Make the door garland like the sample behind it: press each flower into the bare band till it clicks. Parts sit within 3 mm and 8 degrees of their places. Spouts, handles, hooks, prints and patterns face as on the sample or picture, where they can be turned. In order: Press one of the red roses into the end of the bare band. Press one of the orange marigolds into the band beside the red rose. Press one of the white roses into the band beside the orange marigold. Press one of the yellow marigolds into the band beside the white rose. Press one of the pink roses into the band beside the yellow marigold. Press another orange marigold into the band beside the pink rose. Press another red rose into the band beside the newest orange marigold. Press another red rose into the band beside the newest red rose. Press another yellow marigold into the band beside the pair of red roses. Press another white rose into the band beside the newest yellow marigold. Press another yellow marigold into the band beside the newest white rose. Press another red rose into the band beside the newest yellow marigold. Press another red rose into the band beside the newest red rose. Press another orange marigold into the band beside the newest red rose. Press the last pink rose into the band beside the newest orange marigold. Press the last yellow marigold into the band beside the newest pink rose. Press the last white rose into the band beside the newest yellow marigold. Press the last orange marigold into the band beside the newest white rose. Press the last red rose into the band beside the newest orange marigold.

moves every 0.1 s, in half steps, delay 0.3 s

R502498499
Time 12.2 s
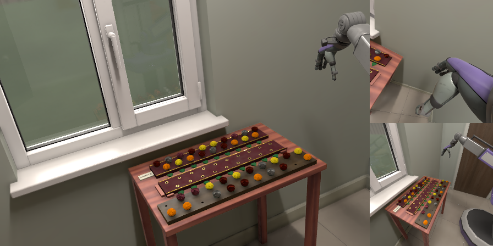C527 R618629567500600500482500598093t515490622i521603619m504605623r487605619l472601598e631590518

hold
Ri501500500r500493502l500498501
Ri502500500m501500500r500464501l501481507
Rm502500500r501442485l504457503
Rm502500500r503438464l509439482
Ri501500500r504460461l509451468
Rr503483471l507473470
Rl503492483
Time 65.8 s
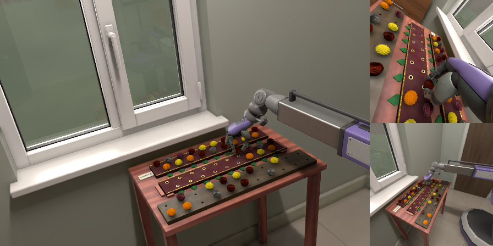C527 R529692548500600500401500510021t515528622i524564623m506565623r492528564l483531556e570642527

R504502499i498489498
R504504499m499490496
R502504499
R502504499t502520493
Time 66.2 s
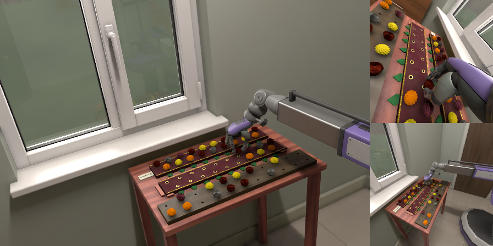C527 R529692548500600500401500510020t516529622i524564623m506564623r492528564l483531556e570643527

R501506497
R502508499
R502508499
R502508499
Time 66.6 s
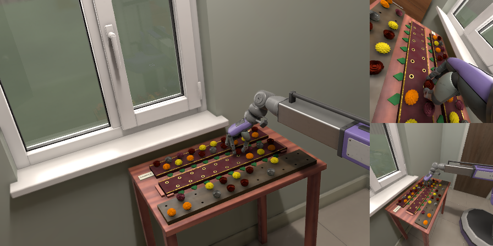C527 R529694548500600500401500510020t516529622i524563623m506564622r492528564l483531556e570644527

R502508499
R502510499t502523491i498489497m500489496
R502510499t502526490i498487497m500488496
Rt502528489i497485496m500487495
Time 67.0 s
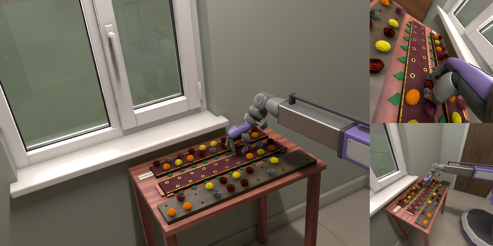C527 R529695548500600500401500510020t516529622i524563623m505564622r492528564l483531556e570645527

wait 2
R502504499t501515495i499493498m500493497r500500499
R502498499t501500500i501500500m499500500r500500501
R502496499t500499500m500501500r499500500
R502494499i500501500r500500499
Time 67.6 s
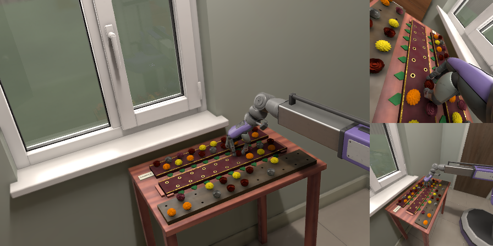C527 R529696548500600500401500510020t515529622i524564623m506564623r492528564l483531556e570646527

R504486499t500500499m500501500r500500499
R504474499t500499500i499501500m500501500
R503466492t500496500i499505500m500505500r500500501l500500501
R505466479t500492501i499510500m501508500r499501506l499500505
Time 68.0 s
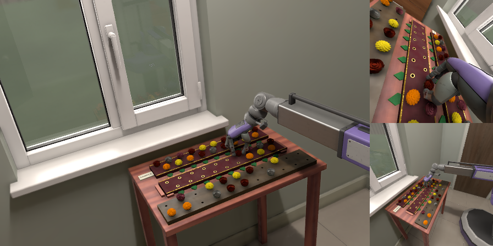C527 R529695548501600500401501510024t515527622i525566623m506566623r492528565l483531556e570645527

R509474456t500490500i500512500m501511500l500499507
R513478433t500493500r499502510l499501507
R517486410t500497500i500504500l500501504
R520494400r500502505l500501503
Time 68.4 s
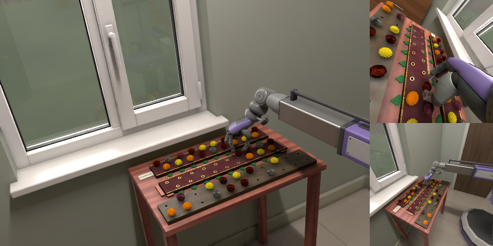C527 R530689544500600500401500510039t515520622i524574623m506574623r492529569l483530560e571640523

R519500405r500501503l500501506
R516502417r500501502
R510506443498500501500l500501505
R507508467
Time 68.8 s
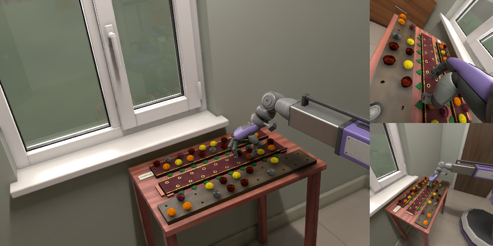C527 R534687525500600501401500510046t515517622i524578623m506578623r492531577l482531566e576639505

R503506486
hold
hold
hold
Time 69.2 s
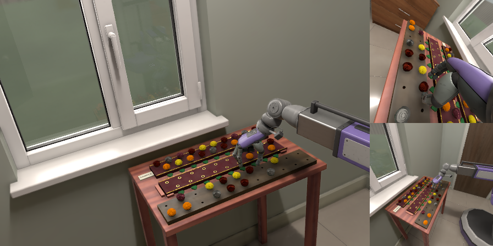C527 R535689517500600500401500510046t515517622i524579623m506578623r491532578l482532570e578640497

R502512499t500503500m500496500
R502524499t500507500i500496500m500493500
R500526500t500510500i500493500m500490500
R500520500t500511500i500491500m500489500
R502514499t500510500i500490500m500489500
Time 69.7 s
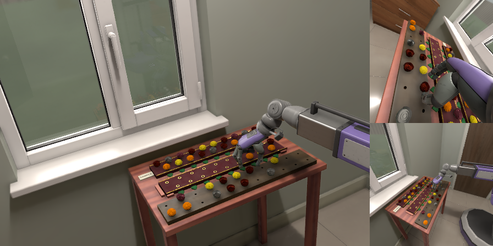C527 R535691517500600500401500510044t515518622i524578623m506576623r491532579l482532570e578642498

Rt500503500i500492500m500495500
Rt500497499i500492499m500500499
Rt500506498i500496499m500495498r500500498
Rt501514496i499494499m499492497r500499496l501500497
